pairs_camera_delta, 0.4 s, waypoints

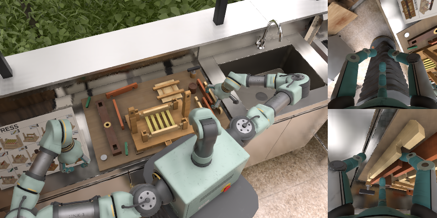R 277 -63 1630, -24 30 92, -92 22 -32, 84, tips 0 -50 147, 44 26 146, -43 25 147. L -332 208 1127, 0 57 82, -35 -77 54, 31, tips 0 23 147, 20 -12 147, -21 -12 146. Base. Camera 1352, 0 -57 -82

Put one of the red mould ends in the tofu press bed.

R: position x=-8 y=-16 z=+11 rotation rx=+0.1 ry=+0.0 rz=+0.0 grip=-1 thumb thumb_x=+0 thumb_y=+0 thumb_z=+0 index index_x=-2 index_y=-1 index_z=+0 middle middle_x=+0 middle_y=+0 middle_z=+0 | L: position x=+0 y=+0 z=+0 index index_x=+0 index_y=+0 index_z=+0 middle middle_x=+0 middle_y=+0 middle_z=+0 | base forward=+0 left=+0 turn_left=+0.0
